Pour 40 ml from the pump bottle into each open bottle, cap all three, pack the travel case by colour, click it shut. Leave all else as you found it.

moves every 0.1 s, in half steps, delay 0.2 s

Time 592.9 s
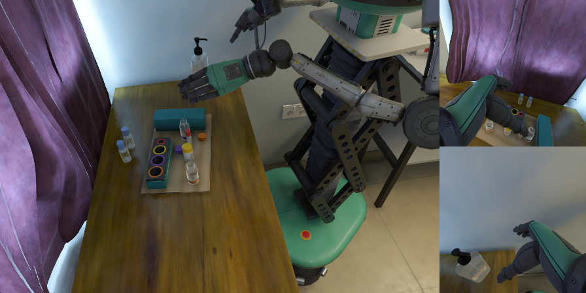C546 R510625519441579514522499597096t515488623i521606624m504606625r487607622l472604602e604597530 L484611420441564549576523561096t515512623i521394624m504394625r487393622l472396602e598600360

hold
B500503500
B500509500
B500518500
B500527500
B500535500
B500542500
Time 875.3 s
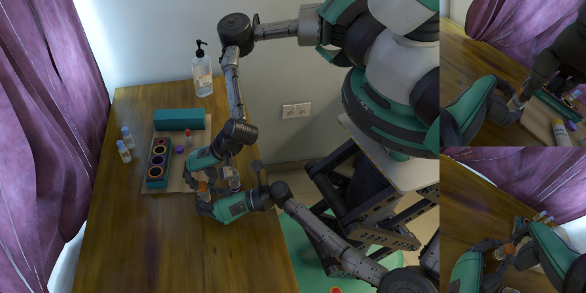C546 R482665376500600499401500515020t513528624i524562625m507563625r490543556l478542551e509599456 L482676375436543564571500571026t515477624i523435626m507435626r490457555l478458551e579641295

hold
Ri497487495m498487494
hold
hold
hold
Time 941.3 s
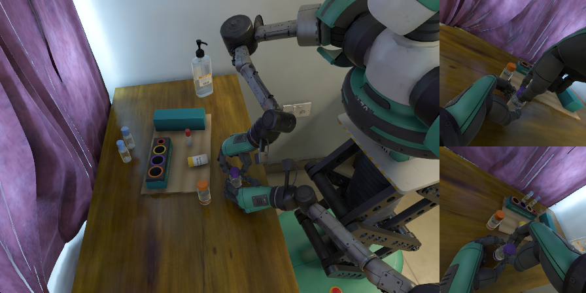C546 R504665388499600500404500529020t516528624i524563625m506562624r490543556l478542551e511603463 L504675387462542582591500543026t515476624i524434626m505434626r490457556l478458551e585637287

hold
R498500499
R498500499500498500500
R498498499500486500500
R498496499500476500500
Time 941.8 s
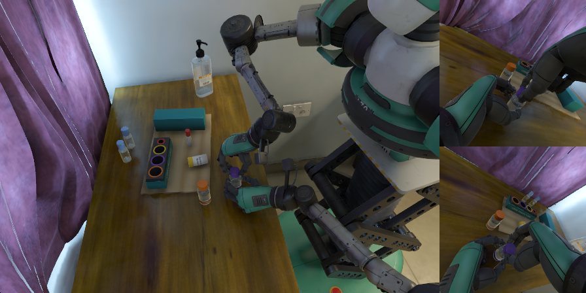C546 R504665388499600500404500529020t516528624i524563625m506562625r490543556l478542551e511603463 L504675387462542582590500543026t515476624i524434626m505434626r490457556l478458551e585637287

R498498499501482498500
R498498499500492500500
hold
hold
Rt506525491m500492497
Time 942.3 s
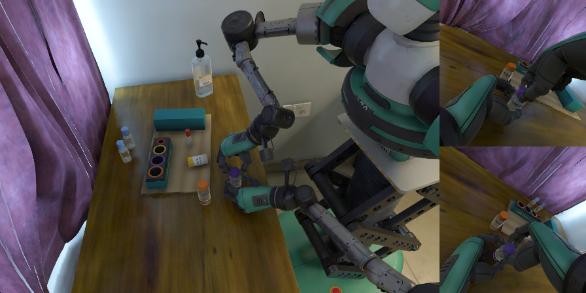C546 R504665388500600500401500516020t518527624i524563625m506562624r490543556l478542551e512601466 L504675387461542582590500543026t516476624i524434626m505435626r490457556l478458551e585637287

hold
hold
hold
Rt505525491
hold
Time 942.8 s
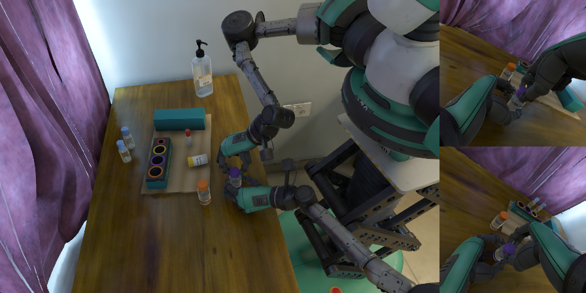C546 R504665388500600500401500516020t518527624i524563625m506562625r490543556l478542551e512601466 L504676387461542582590500543026t516476624i524434626m505435626r490457556l478458551e585637287

hold
hold
R501498498
hold
Rt504525491
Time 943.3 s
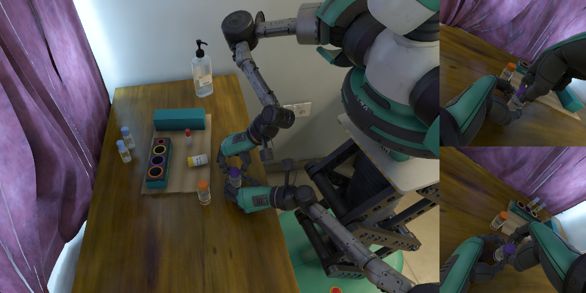C546 R504665388499600500401500516020t517528624i524563625m506562625r490543556l478542551e512601466 L504676387461542582590500543026t516476624i524434626m505435626r490457556l478458551e585637287

hold
hold
hold
hold
hold
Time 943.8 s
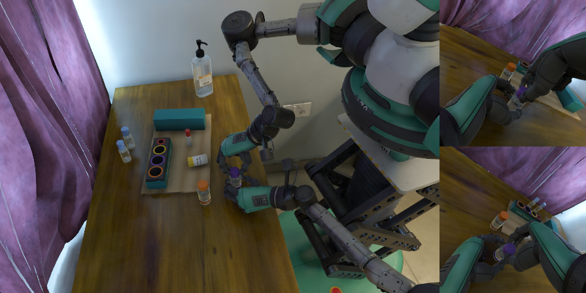C546 R504665388499600500401499516020t517528624i524563625m506562625r490543556l478542551e512602466 L504676387461542582590500543026t516476624i524434626m505435626r490457556l478458551e585638287

hold
Lt501472491i497521492
hold
hold
Rt503525492i498486496
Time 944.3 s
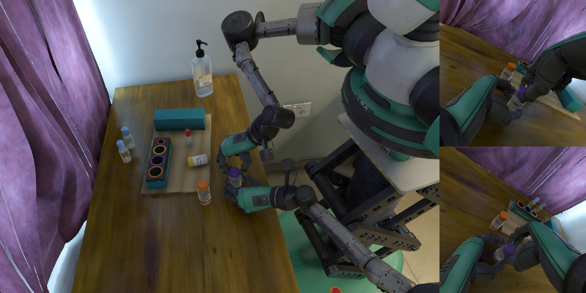C546 R504665388499600500401499516020t517528624i524563625m506562625r490543556l478542551e512602466 L504676387461542582590500543026t516476624i524434626m505435626r490457556l478458551e585638287

hold
hold
hold
hold
hold
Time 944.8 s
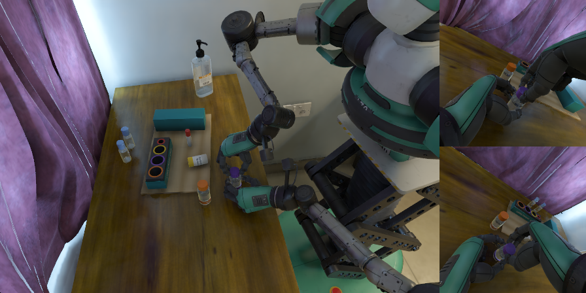C546 R504665388499600500401499516020t515527624i525563626m506562625r490543556l478542551e512602466 L504676387461542582590500543026t516476624i524434626m505435625r490457556l478458551e585638287

hold
Lt500472491
hold
hold
Rt504522493i497489496m500493497 Lt500476493i497518494m500513495
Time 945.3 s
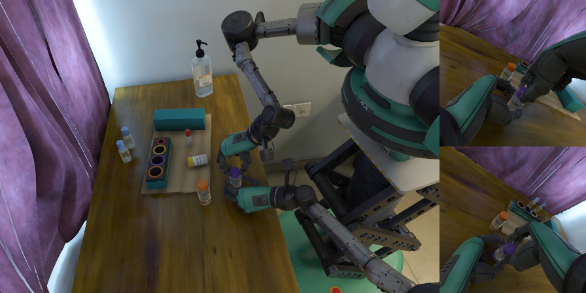C546 R504665388499600500401499516020t515527624i525563626m506562625r490543556l478542551e512602466 L504676387461542582590500543026t516476624i524434626m505435625r490457556l478458551e585638287

Rt502509498i499495499m500497499 Lt500490498i499508498m500505498
Rt500499500i500501500m500501500 Lt500501500i500499500m500499500
Rt500499500 Lt500501500
Rt500499500i500502500m500502500 Lt500501500i500498500m500499500
Rt500499500i500502500m500502500 Lt500502500i500499500m500499500
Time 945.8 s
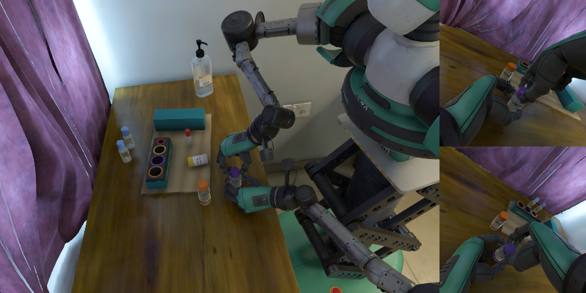C546 R504665388499600500401499516024t515525624i525564626m506563625r490543556l478542551e512602466 L504676387461542582590500543030t516478625i524432626m505433626r490457556l478458551e585638287

Rt501496500i500505500m500505500r500500501 Lt500504500i500496500m500496500
Rt501491500i499511500m500511500r500497503l500499501 Lt499508500i500489499m500489499r500502504l500501501
Rt500487500i499514499m500515500r500498506l501498505 Lt499510500i500487499m500486499r500501504l500502505
Rt500485500i499516499m500517500r500499504l501499504 Lt499506500i500491500m501490500r500502507l500502504
Ri500512499m500513500r500500503l501499506 Lm501496500l501501506
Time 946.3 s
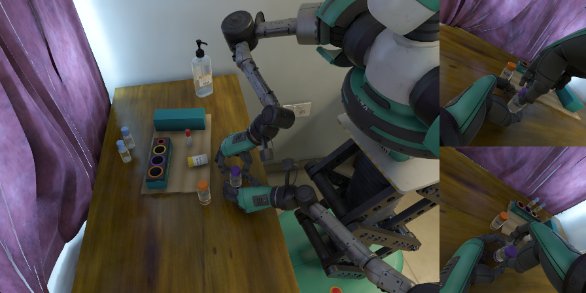C546 R504664388499600500401499516038t516519624i525572626m506572625r490541558l478541551e512602466 L504676387461542582590500543044t515483625i524425626m505425625r490458558l478459551e585638287

Rt500494500r500500502 Lr500501505
Ri500503500l500499504 Lr500500502l501500504
Rr500500502l500500502 Lr500500502l500500502
Rr500500502
Rr500500502
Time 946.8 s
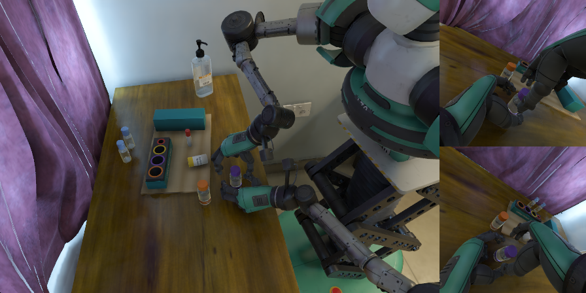C546 R504665388499600500401499516066t515506624i524587625m506587625r490540563l479539559e512602466 L504676387461542582590500543054t515488625i524418626m506419625r490460565l479461559e585638287

Rr500500502
hold
R500498500
R499478502501502498500 L506486487
R495454503501504498500e496476501 L512470470
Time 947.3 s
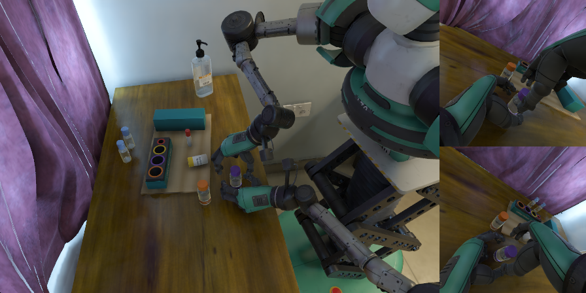C546 R504664388499600500401499516067t515506624i524587625m506587625r490540566l479539559e512602466 L504676387461542582590500543054t515488625i524418626m506419625r490460566l478461559e585638287

R471462515507524490500 L511458447502498501500
R442484530515548477500 L503452430507496504500
R427504540519562470500e489478474 L488452418510494507500
R422516543519568470500e484454462 L477458413514492508500
R419518544524568473500e482444447 L474462416516490509500
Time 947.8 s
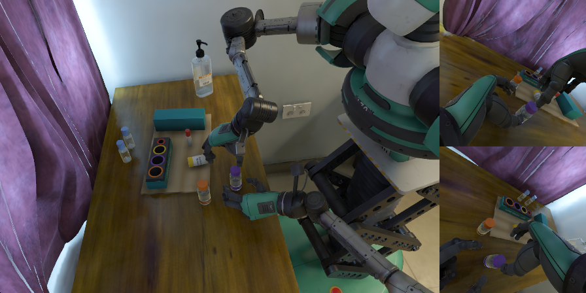C546 R494659394516599506412511546067t515506624i524587625m506587625r490540566l479539559e510597463 L505665372457538582589500546054t515488625i524418626m506419625r490460566l478461559e593629276

R419518544530564473500e482452424 L474466420514490508500
R424516541531558478500e486468415 L480472438511494505500
R430512536530552481500e493498413 L487482459507496504500
R439512533528546483500e499526415 L492488475505496504500
R451512528523538486500 L497494489
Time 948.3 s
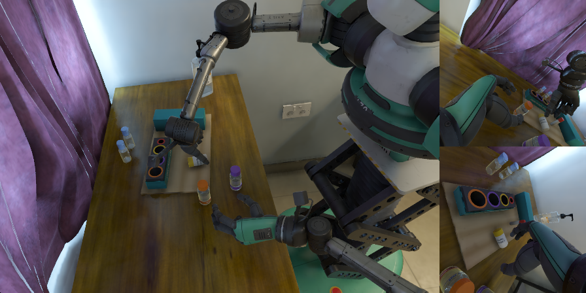C546 R476663404543589513451511586067t515506624i524587625m506587625r490540566l479539559e507587448 L499656354450526583586500551054t515488625i524418626m506419625r490460566l478461559e601623271

R463510521517528490500
R480504511509514496500
hold
hold
hold
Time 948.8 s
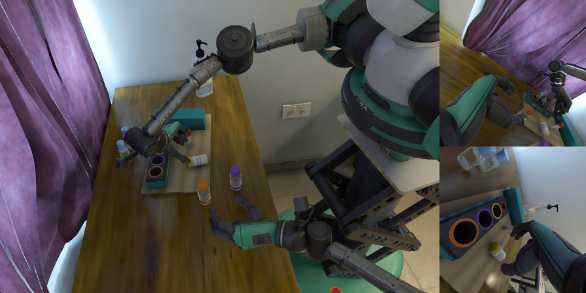C546 R467666409556582514475500597066t515506624i524587625m506587625r490540566l479539559e508595429 L498655352449524583585500553054t515488625i524418626m506419625r490460566l478461559e602622270

R499500502500500500500
hold
hold
hold
hold
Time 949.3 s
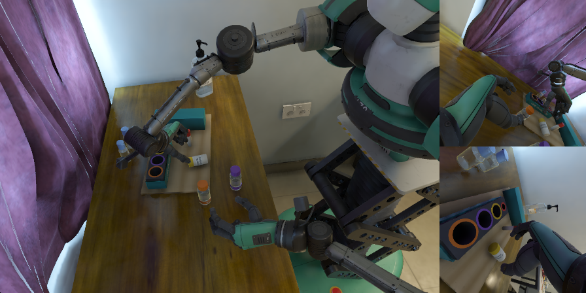C546 R467666409556582514475500597066t515506624i524587625m506587625r490540566l479539559e508595429 L498655352449524583585500553054t515488625i524418626m506419625r490460566l478461559e602622270

hold
hold
hold
hold
hold
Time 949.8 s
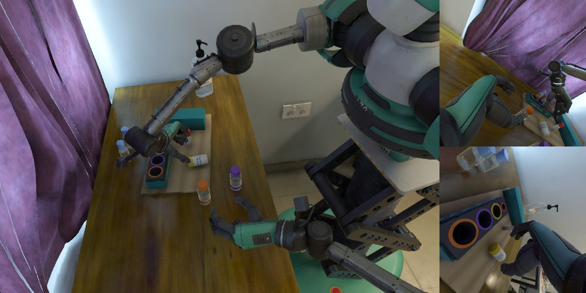C546 R467666409555582514475500597066t515506624i524587625m506587625r490540566l479539559e508595429 L498655352449524583585500553054t515488625i524418626m506419625r490460566l478461559e602622270

hold
hold
hold
hold
hold
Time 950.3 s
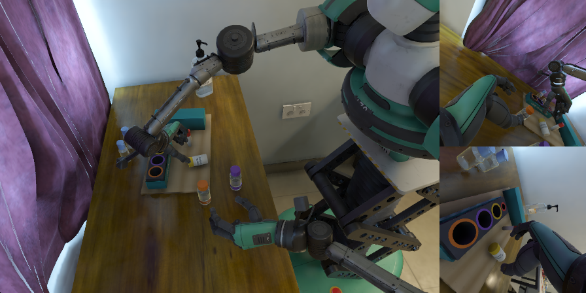C546 R467666409555582514475500597066t515506624i524587625m506587625r490540566l479539559e508595429 L498655352449524583585500553054t515488625i524418626m506419625r490460566l478461559e602622270

hold
hold
hold
hold
hold
